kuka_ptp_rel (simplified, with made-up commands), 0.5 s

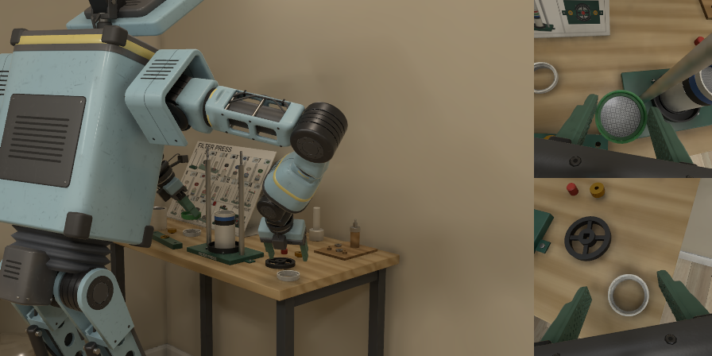R joints 57 84 -91 128 2 -35 -104, 349 -349 65, 59 17 -79, 28 -96 0, 79. L joints 85 36 -99 116 -152 58 64, 461 56 117, 51 -35 -79, -56 -83 0, 59. Torso joints 471. Base. Camera -1219 -1277 570, 83 53 -16, 54 -84 0

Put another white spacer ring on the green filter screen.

R: PTP_REL {A1 -0.04, A2 -0.09, A3 -0.03, A4 -0.18, A5 -0.02, A6 0.08, A7 0.00}
L: PTP_REL {A1 -0.55, A2 -15.71, A3 3.71, A4 4.20, A5 -0.77, A6 22.50, A7 13.06}
L: GRIP(49.4)
